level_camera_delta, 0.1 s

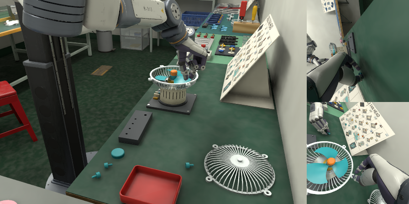R 115 314 757, 0 100 -1, 90 1 45, 0, tips 15 38 125, 16 56 126, 6 43 74, -10 40 66, -21 39 59. L 182 446 1064, 51 63 -58, 78 -5 62, 5, tips 15 -32 125, 15 -62 125, 6 -43 74, -10 -40 66, -21 -39 60. Base. Camera 459, 0 48 88, 100 0 0

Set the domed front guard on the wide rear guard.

Rt500499499i500500501m500500500r500500500l500500499 L500494500500500500499t500500500i500500500m500500500l500500500 B500500500
